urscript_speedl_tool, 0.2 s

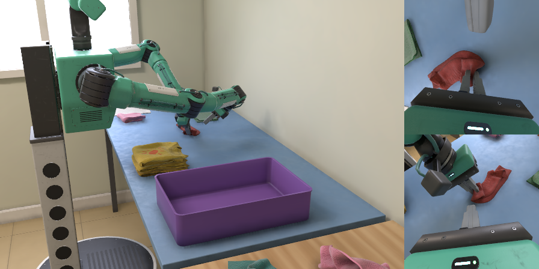R 10 658 1996, -71 69 17, 24 0 97, 0. L -80 719 2031, 18 91 38, -18 41 -89, 8. Base. Camera 740, -1 34 94, 100 2 0

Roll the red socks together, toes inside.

speedl(in_tool([0.000, 0.000, 0.000, 0.00, 0.00, 0.00]), a=5) # right
rq_move(254) # right
speedl(in_tool([0.004, -0.019, -0.018, -0.33, -0.03, -0.09]), a=5) # left
rq_move(241) # left
set_base([0.000, 0.000, 0.00])
